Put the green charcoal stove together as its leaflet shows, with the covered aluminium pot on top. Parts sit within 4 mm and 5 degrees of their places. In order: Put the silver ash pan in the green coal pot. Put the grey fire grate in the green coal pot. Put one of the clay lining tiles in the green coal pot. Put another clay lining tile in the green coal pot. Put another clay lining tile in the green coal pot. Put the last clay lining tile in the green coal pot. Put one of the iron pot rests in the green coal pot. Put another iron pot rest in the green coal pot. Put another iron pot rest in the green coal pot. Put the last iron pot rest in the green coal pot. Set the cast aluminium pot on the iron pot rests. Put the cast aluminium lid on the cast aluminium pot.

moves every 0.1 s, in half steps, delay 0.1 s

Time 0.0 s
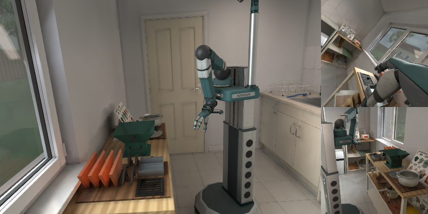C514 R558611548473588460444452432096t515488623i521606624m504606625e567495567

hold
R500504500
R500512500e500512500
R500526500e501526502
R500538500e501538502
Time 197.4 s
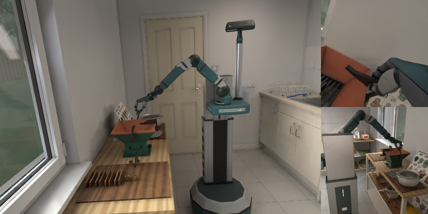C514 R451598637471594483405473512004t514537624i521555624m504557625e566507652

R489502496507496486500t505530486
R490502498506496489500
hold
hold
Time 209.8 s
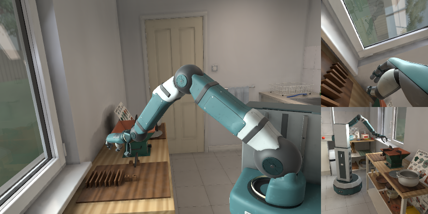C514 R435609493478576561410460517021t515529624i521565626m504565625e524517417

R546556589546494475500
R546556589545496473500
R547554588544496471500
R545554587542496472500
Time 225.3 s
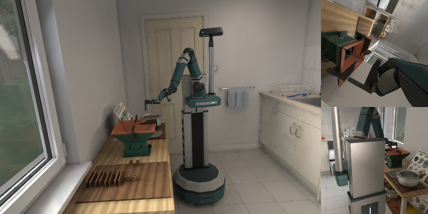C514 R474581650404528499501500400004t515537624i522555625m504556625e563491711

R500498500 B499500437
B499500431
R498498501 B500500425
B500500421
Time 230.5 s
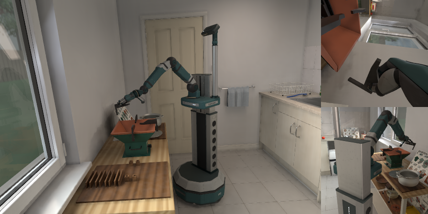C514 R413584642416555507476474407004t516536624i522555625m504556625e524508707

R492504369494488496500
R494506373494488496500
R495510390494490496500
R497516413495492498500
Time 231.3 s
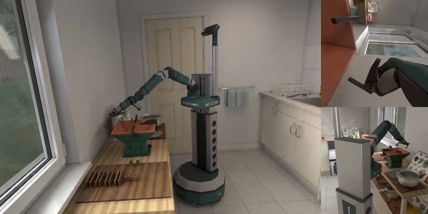C514 R411592607419558494485470406004t516536624i521555625m504556625e517529690

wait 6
R501498502
hold
hold
hold
R504506498500500496500
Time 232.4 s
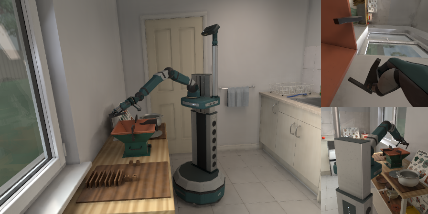C514 R411592607419558494485470406004t516536624i521555625m504556625e517529689

R506514495501500493500
R506518495
R505516497501500497500
R504512500t504530486
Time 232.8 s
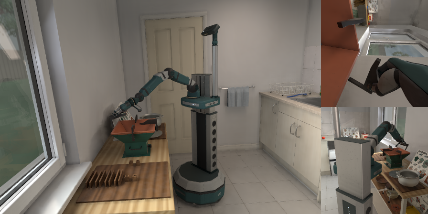C514 R412596606421560495484471406004t516536624i521555625m504556625e517531689

R503510501
R501506502
R499502503
R494500507
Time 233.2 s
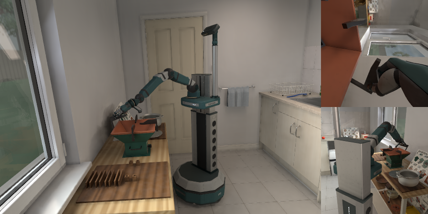C514 R412598606421561495484471406004t515536624i521555625m504556625e516531688

R493500510500502500500
R496500506503498503500
R502500499510496507500
R506502495514492511500
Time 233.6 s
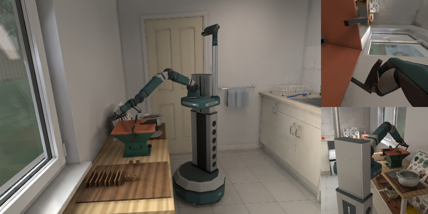C514 R411598607420560496485473405004t516536624i521555625m504556625e516532689

R508504494516492510500
R507506492516492510500
R507508492516492510500
R506508493514492511500
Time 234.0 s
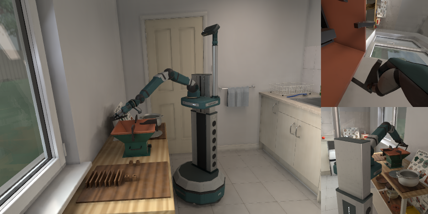C514 R413599606416554497492482402004t515536624i521555625m504556625e517532688

R505506496510494508500
R501504497507496506500
R500502500
hold
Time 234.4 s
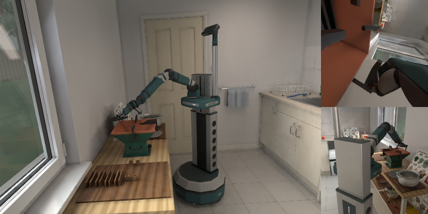C514 R414600604413549497497488401004t515536624i521555625m504555625e517532687

hold
hold
R504508498506496504500
R510514493512494508500
R514520491516490510500
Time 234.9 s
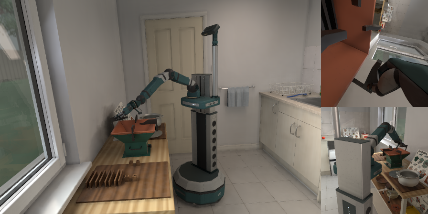C514 R414600604413549497498490401004t515536624i521555625m504555624e517533687

R512524492514490511500i498476487m501492496
R506526495510494507500
R501528497503498503500
R500530500
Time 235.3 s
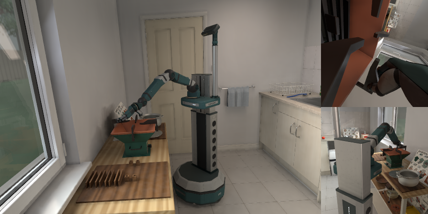C514 R417605603410543496504499400004t515536624i521555625m504555624e517535685

R498530501m500493497
R498520501
hold
hold
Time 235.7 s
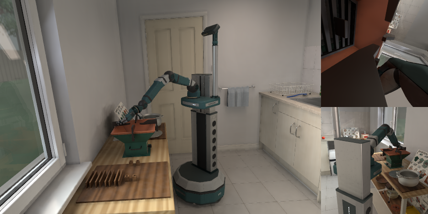C514 R417609603409542496505499400004t515536624i521555625m504555624e517537684

R494504501
hold
hold
R498500501500500500500
hold
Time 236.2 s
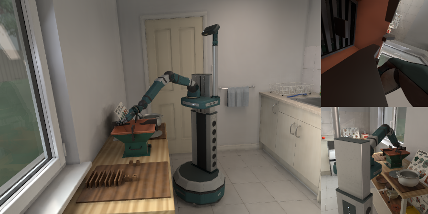C514 R417609603409542496505499400004t515536624i521555625m504556624e517537684

R497500499
hold
R500500500
hold
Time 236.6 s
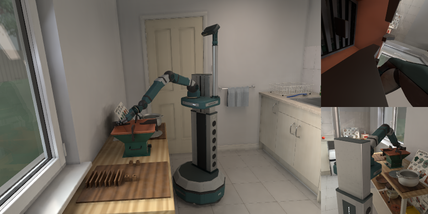C514 R417609603409542495505499400004t515536624i521555625m504556624e517537684

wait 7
R500500500t503517494i499487494m500496498
Rt500502500i500499500m500499500
Rt500498500i500502500m500502500
Rt500496500i500504500m500504500
Rt500493499i500509499m500509500
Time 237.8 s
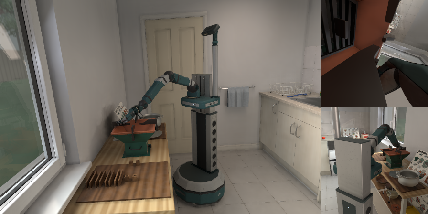C514 R418609603409542495505499400007t515534625i521556626m504557625e517537684

Ri500509499m500508500
Rt500496500i500506500m500505501
Rt501499500
R500488500
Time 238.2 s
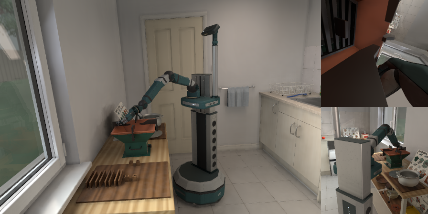C514 R417609603409542495505499400022t514528624i521565625m504565625e517537684

R498464501i500499500
R498436505t500490500i500510500m500511500
R501416513501502497500t500478500i500522500m500523499
R508420536500506491500t500468500i500533500m500529500
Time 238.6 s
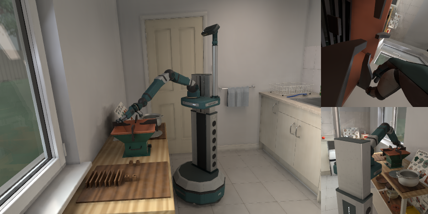C514 R417602603409542496505499400025t515527624i521567625m504567626e518533685

R518452578498512481500t500472500i500529499m500524501
R527482611495518476500m500519500
R531496624496522473500t500491499
R529498625496522473500
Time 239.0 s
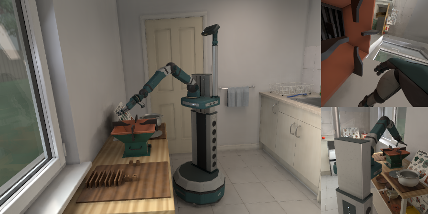C514 R421592617414551501497498400092t515493625i521602625m504599626e523518694

R528498628496524473500
R528498628495526474500
R528498628495528474500
R526498629495528474500
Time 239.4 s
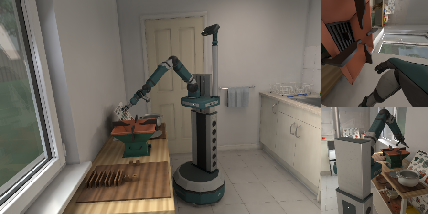C514 R428592642426566512480496402096t515490624i521604625m504604626e529505706

R526498629495530474500
R526498629495532474500
R526498629495534474500
R528502628493536475500
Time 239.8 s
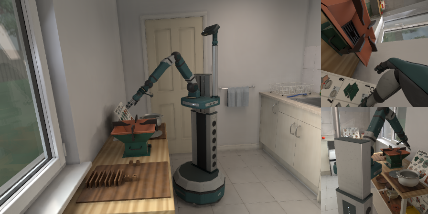C514 R435592671445580524457498410096t515490624i521604625m504604626e538495720

R532510626493536475500
R536520625493536475500
R542534619494538477500
R548548612492538477500
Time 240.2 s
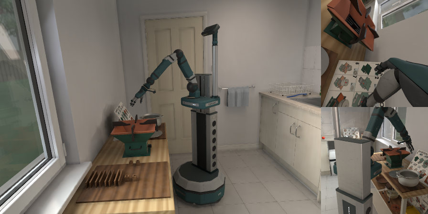C514 R442594693464588530438501421096t515490624i521604625m504604626e543492726

R554560603492536477500
R559570594493534479500
R562580586493534481500
R560582578492532484500
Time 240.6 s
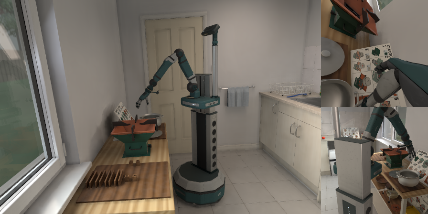C514 R454606714486594531421508439096t515490624i521604625m504604626e544491731

R558578572492530484500
R551566562493526485500
R537548547495520489500
R523530531497512495500
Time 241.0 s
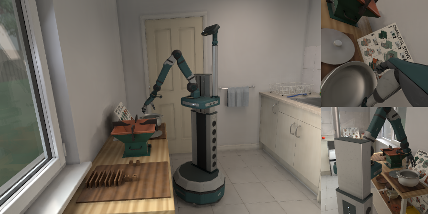C514 R467622728503596527411515457096t515490624i521604625m504604626e538493734

R509514516499506498500
hold
hold
hold
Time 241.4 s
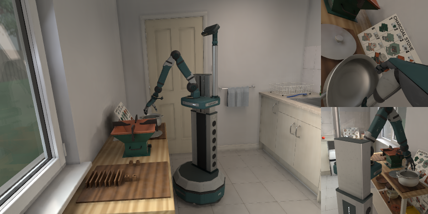C514 R470626731507597525409516462096t515490624i521604625m504604626e536494735

Rt500499500i500502500
Rt500494498i500508497m500504498
Rt499485493i500517491m500513493
Rt500479488i500519488m500517490
Rt502480486i500516488m500517488
Rt500488489i500511490
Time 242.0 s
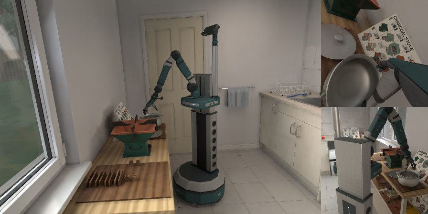C514 R470626732507597525409516462096t515476618i521618617m504615620e536494735

Rt501494493m500510492
Rt498498497
Rt499499499
R502506499t500506506i500489509m500489509
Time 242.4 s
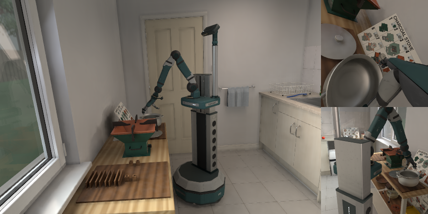C514 R470626732507597525409516462096t516464607i521629608m504629609e536494735

R502516499t500510509i500494505m501495505
R502524499t500508506i500495503m500497501
R502528499t500502501i500495503m500495503
R502528499t500500499i500496503m500495504
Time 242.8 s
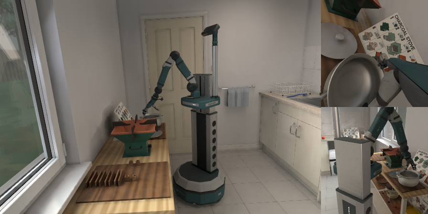C514 R470629731507597525409516462096t515472614i521622613m504624613e533496735

R502530499t501500500i500497503m500496504
R502536499t500502501i500498502m500498502
R502546499
R500552500t500503502
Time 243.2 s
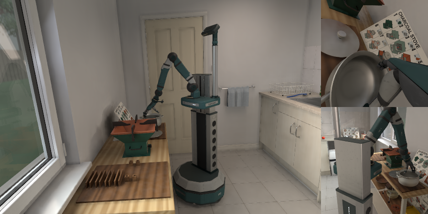C514 R471636731507597525409516462096t516473614i521618616m504619618e526500734

R499550498t500505503i500495502m500497501
R500538500500500500500i500496502
R502520499t500499499i500502498m500502498
Rt500492495i500510493m500509494
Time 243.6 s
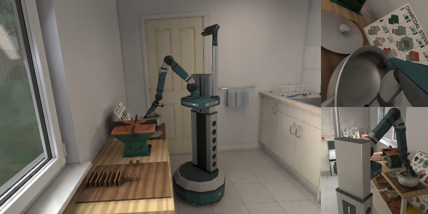C514 R470645731507597525409517462096t515477617i521614618m504617618e520505734

Rt500489492i500512491m500511492
Rt500492494
Rt500493494
Rt500491492m500507495
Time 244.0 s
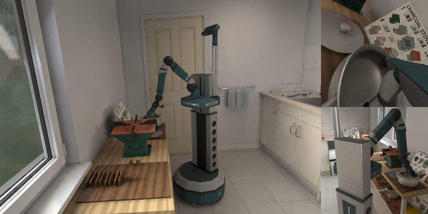C514 R471646731507597525409516462096t515474614i521625610m504622614e519506734

Rt500489491m500508495
Rt500488490m500509494
Rt500486489m500510494
Rt500485488m500511493
Rt500484487m500512493
Rt501482486
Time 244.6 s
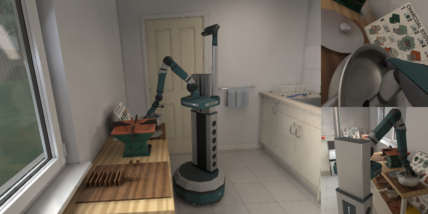C514 R470646731507597525409516462096t515474613i521627609m505623613e519506734

R500496500497504499500t501483487i500501499m499510494
R500496500492514497500t500491494i500499500m499505497
R499494498489524494500t501496498i500497502m499503499
R499494498484530494500t500497498m499502499
R499494498483532497500
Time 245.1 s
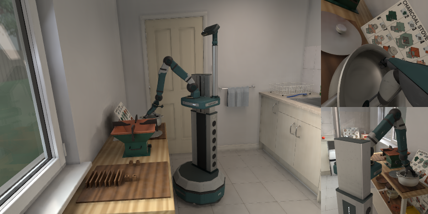C514 R471646730512598518405516472096t515475614i521625610m505623613e519506734

R499496498483532497500t500495497m499503498
R499498498484532499500t500494496i500501500
R499498498484534499500t500493495m499504498
R499498498482534499500i500502499
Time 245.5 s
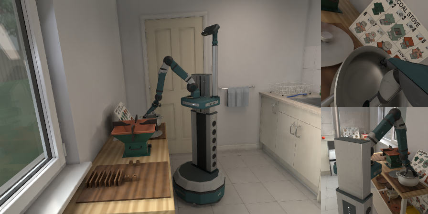C514 R471645729515599505402516491096t515475615i521624611m505623613e519505735

R499498498483534501500t501492495
R499498498484532503500
R499498498482532504500m499504498
R499498498484530503500
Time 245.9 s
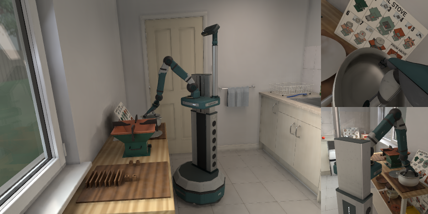C514 R470645728513598489402514512096t514475615i521626610m505623613e519506735

R499498498484526503500t501492495
R500498500488520503500
hold
hold
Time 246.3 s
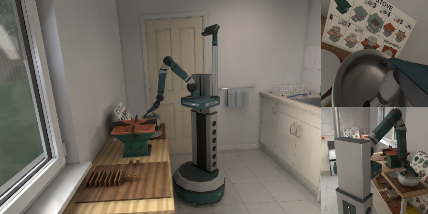C514 R470645727507597476405514529096t514475615i521626610m505623613e518506736

Rt501493495i500499501m499500501
Rt501500500i500494504m499497502
Rt502509505i500488506m499494503
Rt502520509i500483508m499490503
R499500498t501520508i500485506m500491503
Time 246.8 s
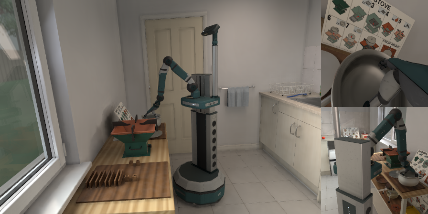C514 R470645728506597476406514530096t515476616i521620614m504620615e518506736

Rt501517505i500489504m500493502
Rt500485494i500508499m500505501
Rt500489497i500507499m500504501
Rt499481493i500510497m500506500
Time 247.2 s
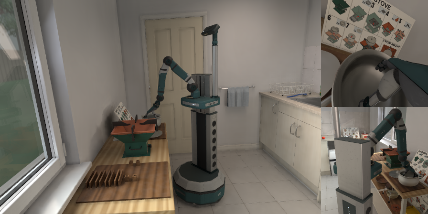C514 R470645727507597476406514530096t516489621i521612619m504615618e518506736

hold
hold
hold
hold
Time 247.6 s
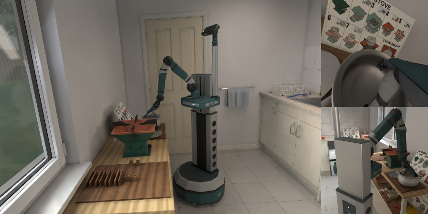C514 R470645727507597476406514530096t515477617i521617617m504618618e518506736

hold
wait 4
R499502498504492498500
R498502496510482498500
R498502496514474496500
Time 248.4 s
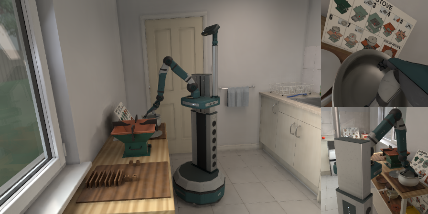C514 R470645727508597478405514527096t515476616i521617617m504618618e518506736

R498500496517468494500
R499500498518466496500
R501500502518468496500
R501500502514472498500
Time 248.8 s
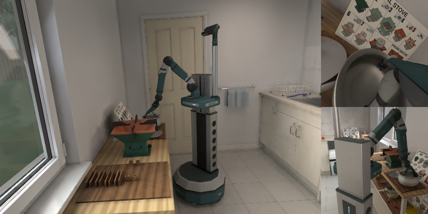C514 R470645727514599492401515506096t515476616i521618617m504618618e518506735

R501500502511480499500t500495497i500506495m500506495
R500500500506490499500t499489491i500512490m500511491
R500500500t500490492m500511491
R500500500500500500500t499491492
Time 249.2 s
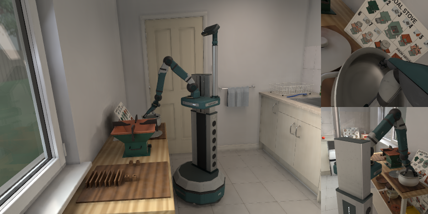C514 R470646728516599501401516495096t514474615i521625610m504622614e519506734

Rt501488489m500510493
Rt502485487m500511493
Rt502483485m500512492
Rt502482484m499513491
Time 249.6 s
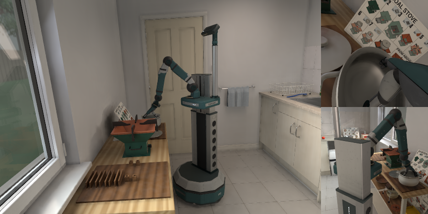C514 R470646728515599500401515495096t514474613i521629607m505623612e518506734

Rt503480482m499514490
Rt503479481m499515489
Rt503477479m499517488
Rt504476477m499518487
Rt504474476m498520486
R501492502t505473474m498521485
R500480500t506471472m498522483
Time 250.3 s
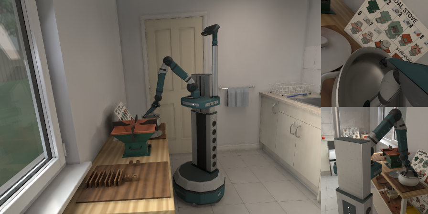C514 R470646728516599500401516495096t513474613i521629607m505623612e518506734

R500464500t506470470m498523482
R500456500t506469468m498524481
R500458500t507469467m498525480
R500474500t507469466m498527478
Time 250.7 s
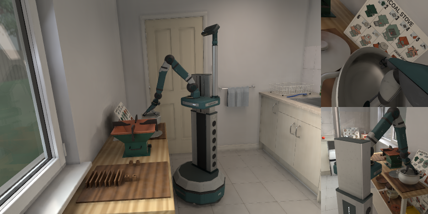C514 R470640728516599500401516495096t513474613i521629607m505623612e522503734

Rt508468465m498528477
R501494502t509468465m498528476
Rt510468465m497529475
Rt511468465
hold
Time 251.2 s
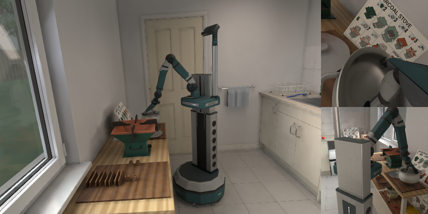C514 R470639728516599500401516495096t512474613i521629607m505624612e525501735

Rt512467464
Rt512467464m498529475
R501490502t512467463
R500468500t512467463
